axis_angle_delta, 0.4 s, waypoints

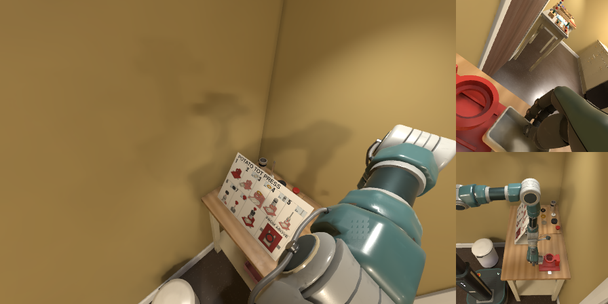R -66 -521 74, -2 1 -100, -100 6 2, 0, tips 16 41 124, 23 54 125, 4 52 125, -10 43 56, -22 42 51. Base. Camera 112 -65 802, 57 -52 -64, -68 -73 0

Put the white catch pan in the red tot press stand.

position: -0.4 -0.2 -2.7; rotation: -0.09 0.33 0.94 8.1; thumb: -0.2 1.6 -0.7; index: -0.2 -1.0 -0.4; middle: 0.2 -0.9 -0.4; ring: 0.0 0.0 0.0; little: 0.1 -0.1 0.1
base: -0.1 0.0 0.0
